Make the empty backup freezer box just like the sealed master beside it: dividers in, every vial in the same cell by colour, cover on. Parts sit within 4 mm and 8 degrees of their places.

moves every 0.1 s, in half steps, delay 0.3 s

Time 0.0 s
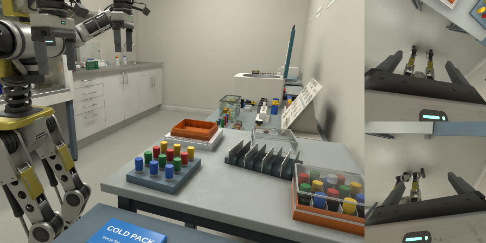C516 R420518416500600500489500401110e354453387 L443506498500600500489500401110e426464567

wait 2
R499498496500504500500
R498498490499508499500
R497496483500514497500
R495496476500520497500
R492494470500526497500
R491494466500530497500
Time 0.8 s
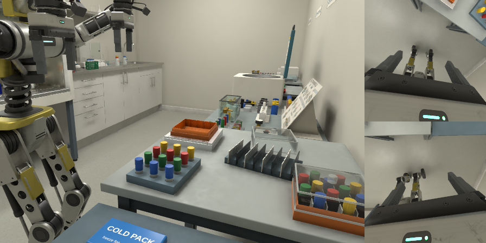C516 R419517413501600500481500402110e352454387 L443506498500600500489500401110e426464567

R489496462501534496500
R488496458501540496500e467510494
R485498455501544496500
R482500455503546494500
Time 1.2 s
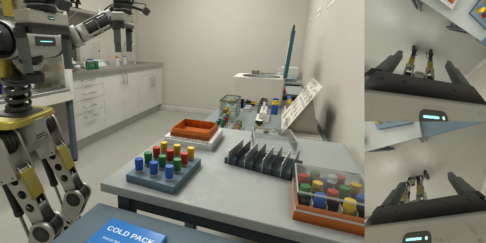C516 R417516406504600500457502410110e347457385 L443506498500600500489500401110e426464567

R481504454504550496500
R478506454506552497500e464532488
R478510457508554497500e466540484
R481516459510554498500e470540485
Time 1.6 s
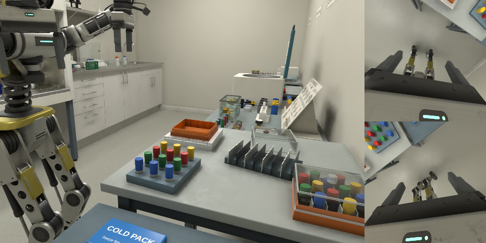C516 R413516395508600500427506432110e338460383 L443506498500600500489500401110e426464567

R480520464511554500500e474542486
R482524469511556500500e477546486
R485528475513556501500e483548486
R490532479513554504500e488550486
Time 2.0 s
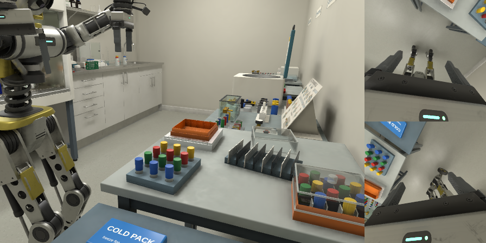C516 R408519388510599505408511463110e331470380 L443506498500600500489500401110e426464567

R494532483513552504500e496550487
R498532490513550507500e500546489
R501534496511548508500e508546489
R506534500511546508500e514548488
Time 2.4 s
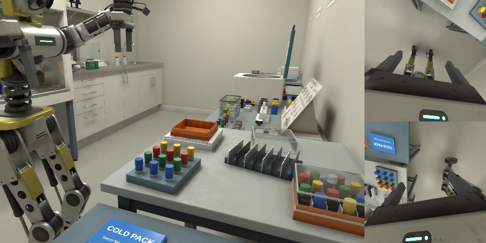C516 R406527382512599511401511511110e328481377 L443506498500600500489500401110e426464567

R511528503509544508500e518540490
R514526505507540510500e522532491
R516524507504538510500e522530491
R517520508502538510500e528526491
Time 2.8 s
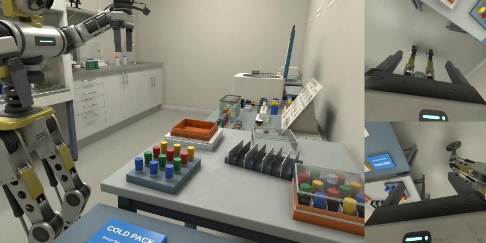C516 R407533382510598515409503541110e331490374 L443506498500600500489500401110e426464567

R520516508502536510500e528518494
R520512508499534510500e528512494
R519510507496532510500e528510494
R518506504495530509500e528506497
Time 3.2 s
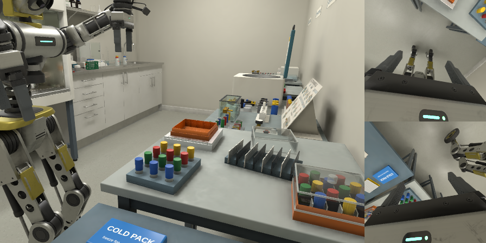C516 R411538384507599515424495565110e337496373 L443506498500600500489500401110e426464567

R517502503494528506500
R516500501493524504500
R514498500493522504500
R513496498493522504500e520496500
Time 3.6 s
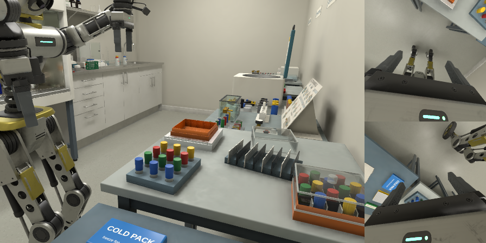C516 R416539385503599510444494583110e343497372 L443506498500600500489500401110e426464567

R510496498493520504500e520496500
R508498497492516503500e517500500
R507498498493512502500e514502500
R506496497496510501500e510500501
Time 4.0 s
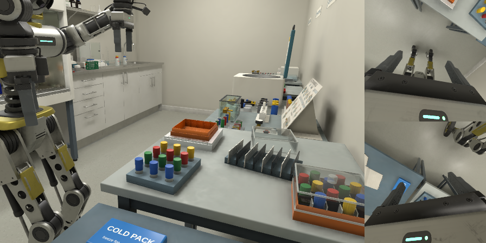C516 R418539385501600504458497591110e347497372 L443506498500600500489500401110e426463567

R504496499497508500500e504484501 Le499500499
R503498500497506500500
hold
hold
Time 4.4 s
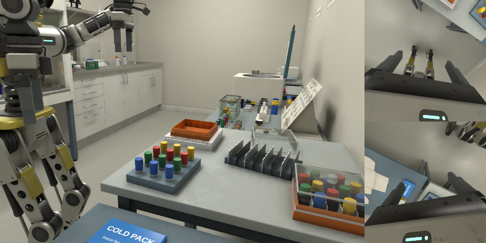C516 R419538384500600501464499593110e350497372 L443506498500600500489500401110e426463567

hold
hold
hold
B503500498
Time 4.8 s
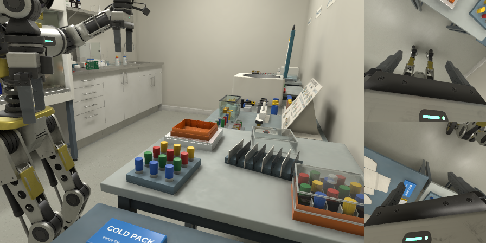C516 R420538384500600500466500594110e350495372 L443506498500600500489500401110e426463567

B512500492
B525500484
R504502499 B537499476
R503502497 B547499470
B554498465
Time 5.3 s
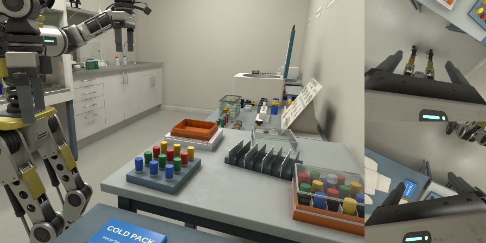C516 R421537382500600500468500595110e352495371 L447506495500600500486500401110e433463564

L501500499 B559498461
B562498459
B562498459
B560497461
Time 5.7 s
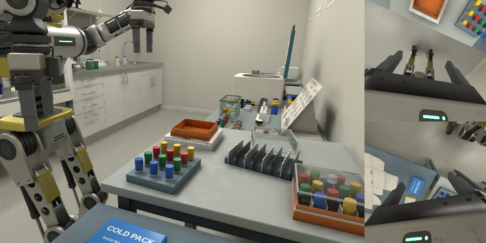C516 R431538370500600500478500598110e360496367 L469506480500600500476500403110e462463551

B555498464
B548498468
B539499474
B529499481
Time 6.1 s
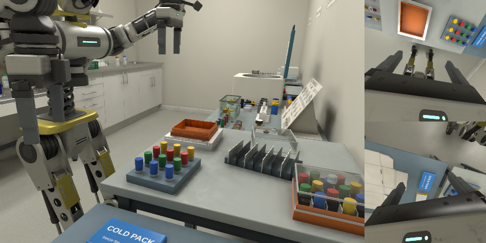C516 R442538354500600500491500600110e370496361 L495506457500600500463500407110e493463531

B517500489
R500498503
B499500506
B499500516
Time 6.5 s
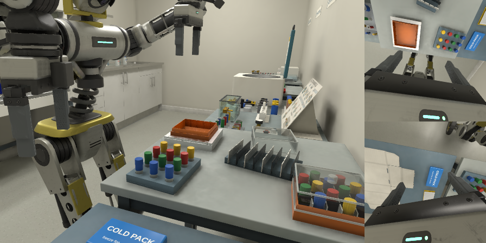C516 R445538347500600500496500600110e375496358 L503506448500600500458500409110e508463519

B500500526
L504502501 B501500535
R501500501 B501500544
R501500501 B500500552
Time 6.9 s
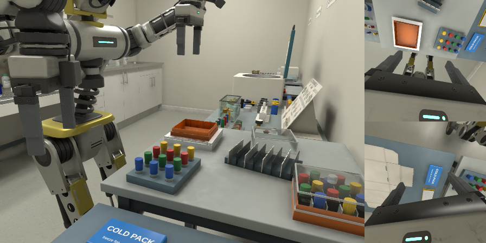C516 R451538349500600500492500600110e380495356 L504506453500600500462500407110e506463524

B500500558
L499500501 B500500564
B500500570
R501500501 L501500501 B500500574
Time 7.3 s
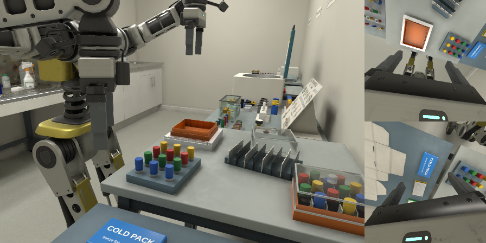C516 R475538360500600500474500597110e401495353 L508506471500600500480500402110e499463539

B500500576
B500500578
B500500579
B500500578
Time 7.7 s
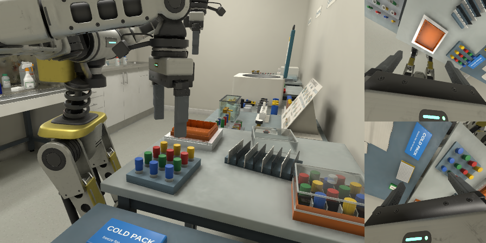C516 R499538376500600500455500589110e431495355 L509506491500600500500500400110e484463558

B500500575
B500500572
B500500568
B500500563
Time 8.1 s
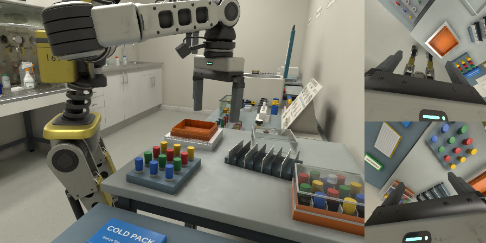C516 R522538401500600500435500576110e461495364 L505506515500600500524500403110e465463574

B500500556
B500500548
R500500497 B500500540
B500500531
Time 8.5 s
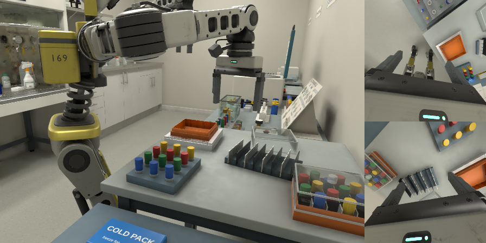C516 R537538425500600500421500562110e484495377 L497506534500600500542500409110e446463584

L500500497 B500500522
B500500513
R500500497
hold
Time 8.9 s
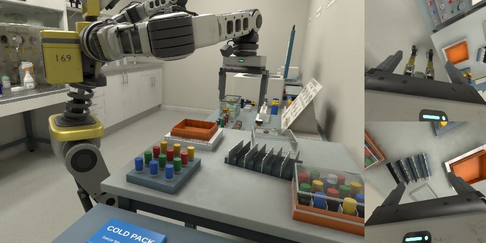C516 R542538438500600500415500553110e494495385 L491506543500600500552500414110e436463587

hold
hold
hold
R499524501500500500460
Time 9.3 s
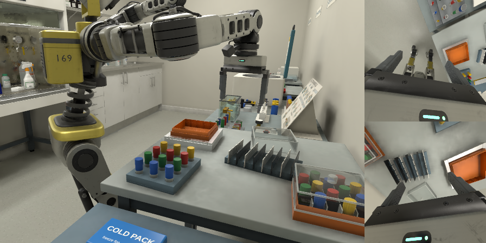C516 R542538438500600500415500553110e495495386 L491506543500600500552500415110e435463587

R500552503500500500460
R500582503500498500460
R499600504500498500460
R497594503500500500460
R499578501500500500471
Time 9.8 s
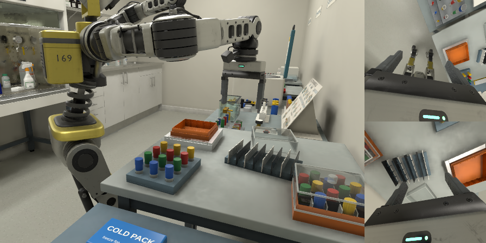C516 R543546439500600500415500553070e494497385 L491506543500600500552500415110e435463587

R500554500
R501530501
R500514500
hold
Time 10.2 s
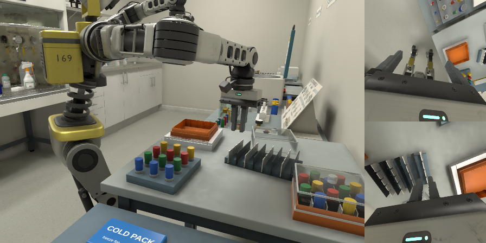C516 R542566439500600500415500552012e495498386 L491506543500600500552500415110e435463587

R500500500
hold
hold
hold
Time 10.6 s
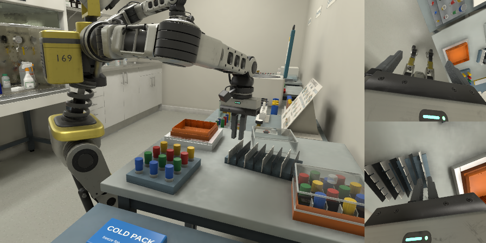C516 R542568439500600500415500552012e496499386 L491506543500600500552500415110e435463587

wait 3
R500516500
R499530501
R499530499
R500522500
R500522500
R500522500
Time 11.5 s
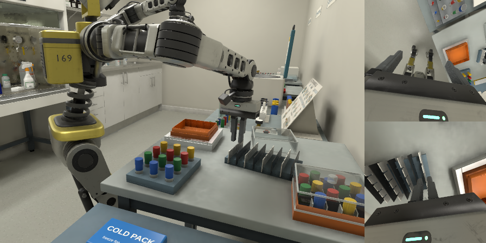C516 R542572440500600500415500552012e496499387 L491506543500600500552500415110e435463587

R500514500
R500506500
hold
hold
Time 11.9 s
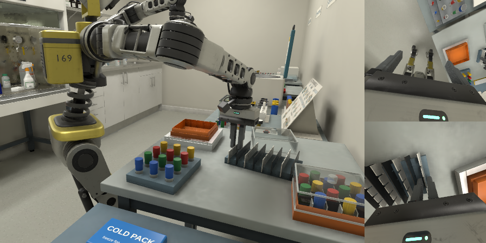C516 R542577439500600500415500552012e497500388 L491506543500600500552500415110e435463587

R500500500501500499488
hold
hold
hold
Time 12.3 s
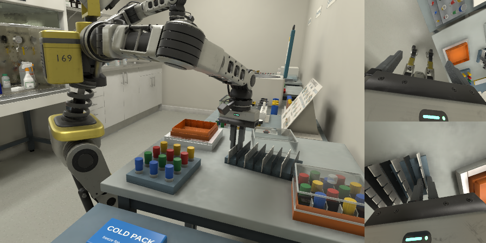C516 R542577440500600500415500552001e497500388 L491506543500600500552500415110e435463587

R500476500
R499448501
R492424511500498500500
R481416529499496501500
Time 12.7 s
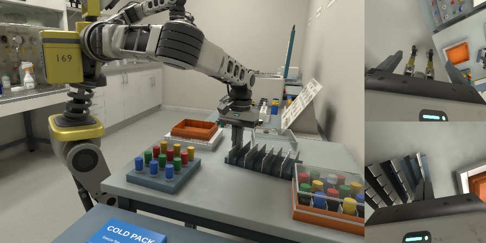C516 R542576439500600500415500552001e496500387 L491506543500600500552500415110e435463587

R463442559497490503500
R446478587497484503500e537488536 Le500500500
R438498599497482503500e548486549
R438500596497480500500e551490557
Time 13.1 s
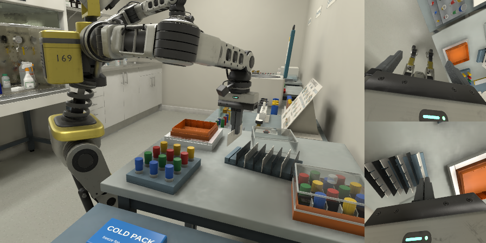C516 R539560444500600500414500550001e497498388 L491506543500600500552500415110e435463587

R445502583499484501500e545492557
R455504570499490501500
R470506549
R482504527
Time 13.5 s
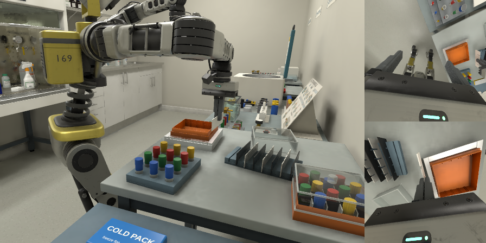C516 R525559467499600497407500536001e508495399 L491506543500600500552500415110e435463587

R493502513
R497502506
hold
R500500500501500501500
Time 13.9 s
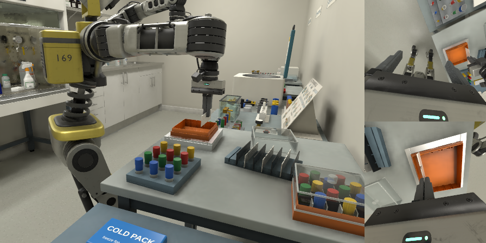C516 R520560475499600496406501535001e512495406 L491506543500600500552500415110e435463587

hold
hold
hold
hold
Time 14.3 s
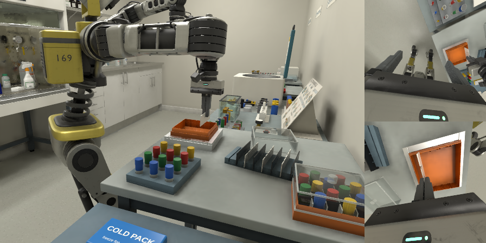C516 R520560475499600497406500535001e512495406 L491506543500600500552500415110e435463587

hold
R501510501
R501520504
R500518503
R501512501
R501508501
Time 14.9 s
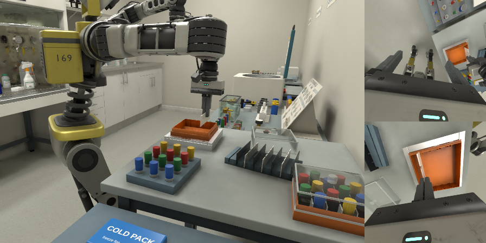C516 R520562475499600497406500535001e512496406 L491506543500600500552500415110e435463587

R501504504
R500504503503500497500
R500506500506500497500
R499510499
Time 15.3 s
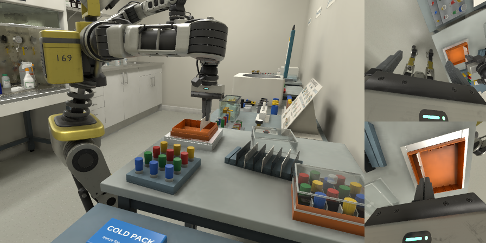C516 R520564476499600497406500535001e513497407 L491506543500600500552500415110e435463587

R499516499503500500500
R500522500
R499524499
R500522500
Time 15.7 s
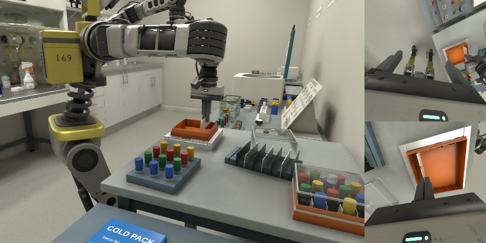C516 R520566476500600500406500535001e512498405 L491506543500600500552500415110e435463587

R500518500
R500510500
R500504500
hold
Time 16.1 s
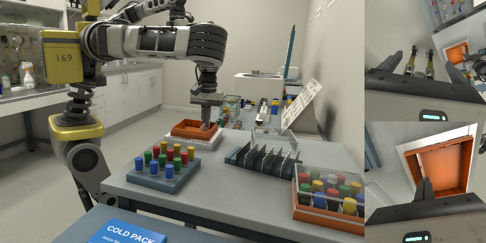C516 R520571476500600500406500535001e512499406 L491506543500600500552500415110e435463587

hold
R500500500500500500511
hold
hold
hold
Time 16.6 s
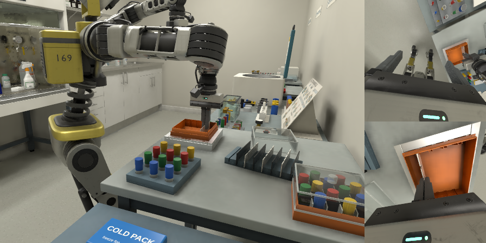C516 R520572476500600500406500535012e512499406 L491506543500600500552500415110e435463587

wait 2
R503474497
R510448487
R533456454500504500500
R562476421500510500500
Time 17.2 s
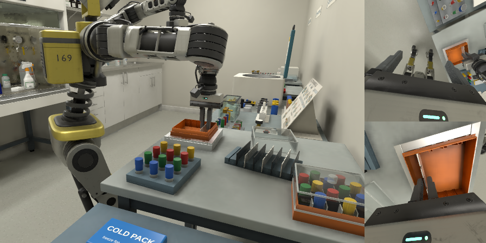C516 R521570476500600500406500535012e512499405 L491506543500600500552500415110e435463587

R577490402500516500500
R579498398500518500500
R579504398499518499500
R576510401499516499500
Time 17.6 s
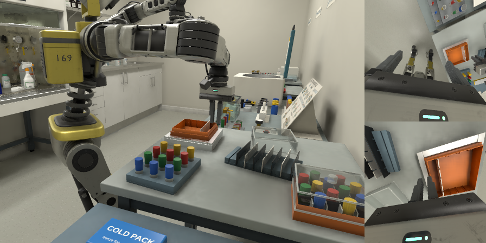C516 R532563460500600501409500541012e504498394 L491506543500600500552500415110e435463587

R566518414500510500500
R554526433
R533528460497502500500
R514524483
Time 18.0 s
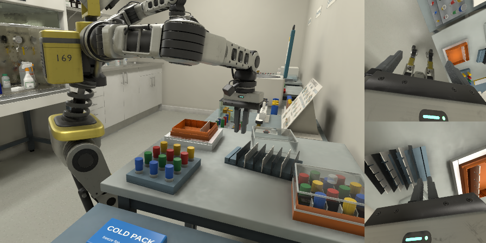C516 R548565439500600501414499551012e498498388 L491506543500600500552500415110e435463587

R504514496
R501506499
hold
hold
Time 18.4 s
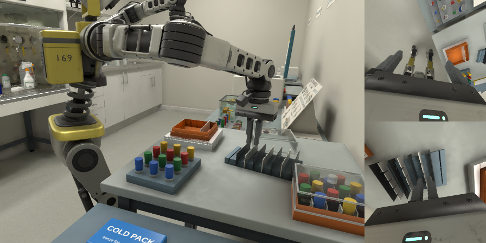C516 R553570433500600500415500552012e498499389 L491506543500600500552500415110e435463587

hold
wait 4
R499514501
R499526501
R500530500
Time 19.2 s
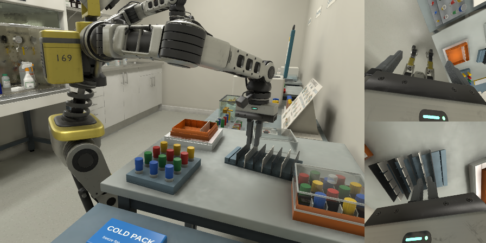C516 R553570433500600500415500552012e498499389 L491506543500600500552500415110e435463587

R500526500
R500516500
Re501492499
hold
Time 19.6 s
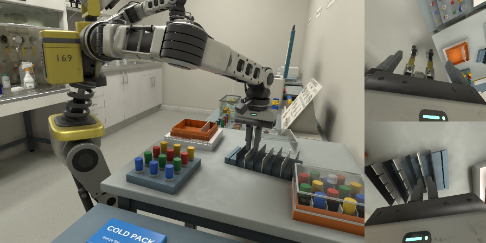C516 R553576433500600500415500552012e499500390 L491506543500600500552500415110e435463587

hold
hold
R500500500500500500488
hold
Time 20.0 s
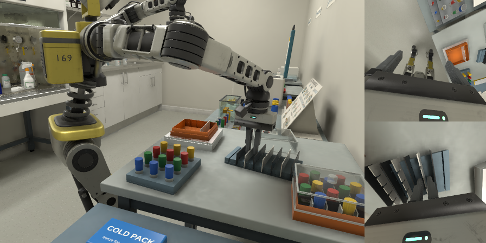C516 R553577433500600500415500552012e499500390 L491506543500600500552500415110e435463587

hold
hold
hold
hold
R500474500
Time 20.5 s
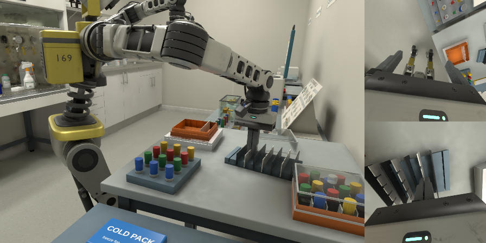C516 R553577433500600500415500552001e499500390 L491506543500600500552500415110e435463587

R497446503
R488420513500498500500
R474414527500496500500
R449442556499492501500
R428480581499490501500
